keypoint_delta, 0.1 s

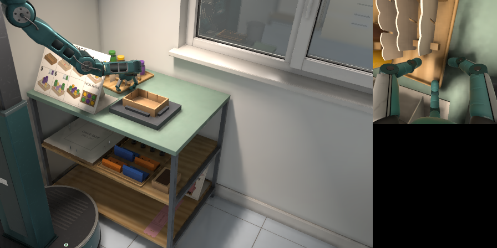R -285 965 1773, -21 91 35, 46 41 -79, 62, tips 0 -40 152, 35 20 153, -33 19 152. Base. Camera 1795, 4 56 83, 100 -6 0

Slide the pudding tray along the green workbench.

R499505499496498503502502497t500500500i500500500m495503501
